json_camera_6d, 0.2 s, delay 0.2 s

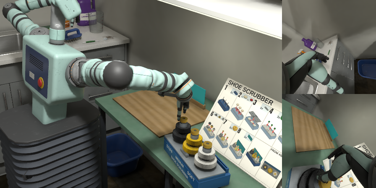R 169 82 1379, -3 89 45, 40 -40 82, 36, tips 16 4 104, 12 69 105, 5 37 62. L -382 -409 1953, -2 89 45, -19 44 -88, 81, tips 13 10 103, 18 -89 104, 3 -90 105. Base. Camera 862, 2 -89 -45
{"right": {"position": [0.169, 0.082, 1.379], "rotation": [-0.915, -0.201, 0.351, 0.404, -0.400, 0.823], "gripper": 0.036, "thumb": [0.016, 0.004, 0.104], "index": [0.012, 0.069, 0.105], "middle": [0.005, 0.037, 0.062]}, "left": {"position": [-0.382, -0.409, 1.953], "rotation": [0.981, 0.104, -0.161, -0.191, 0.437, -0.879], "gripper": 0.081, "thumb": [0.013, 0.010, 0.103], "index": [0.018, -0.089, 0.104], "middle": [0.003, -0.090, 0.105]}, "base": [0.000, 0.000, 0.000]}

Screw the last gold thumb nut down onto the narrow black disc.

{"right": {"position": [0.205, 0.086, 1.374], "rotation": [-0.915, -0.200, 0.350, 0.402, -0.403, 0.822], "gripper": 0.025, "thumb": [0.010, 0.015, 0.104], "index": [0.012, 0.068, 0.105], "middle": [0.005, 0.037, 0.062]}, "left": {"position": [-0.380, -0.410, 1.955], "rotation": [0.981, 0.105, -0.161, -0.191, 0.435, -0.880], "gripper": 0.081, "thumb": [0.013, 0.010, 0.103], "index": [0.018, -0.089, 0.104], "middle": [0.003, -0.090, 0.105]}, "base": [0.000, 0.000, 0.000]}
